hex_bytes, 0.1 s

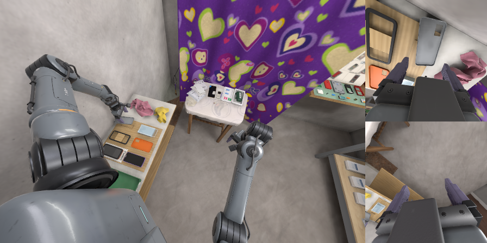R 285 628 181, 0 100 0, 61 0 -79, 94. L -460 823 486, 0 100 -1, 8 1 100, 88. Base. Camera 914, 0 88 47, 100 0 0

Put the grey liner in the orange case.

80080080080080080000081381382081F8197FF112800800800
